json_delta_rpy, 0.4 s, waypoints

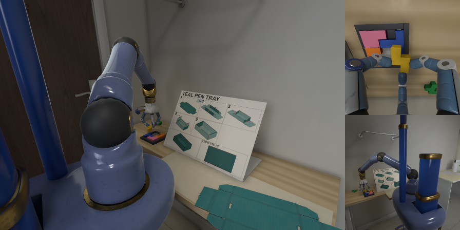R 420 457 52, 1 0 -100, 37 93 0, 31, tips 0 -31 133, 20 12 132, -14 8 131. Base. Camera -40 -386 439, 55 77 -32, 80 -59 -3

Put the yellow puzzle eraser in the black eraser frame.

{"arm": {"position": {"x": 12.9, "y": -10.8, "z": -14.6}, "rotation": {"roll": 0.1, "pitch": 0.0, "yaw": 6.9}, "grip": 0.11, "thumb": {"thumb_x": 0.0, "thumb_y": 5.2, "thumb_z": -2.1}, "index": {"index_x": -6.3, "index_y": -4.5, "index_z": -4.0}, "middle": {"middle_x": 4.1, "middle_y": -2.7, "middle_z": -2.2}}, "base": {"forward": 0.3, "left": 0.2, "turn_left": 0.0}}
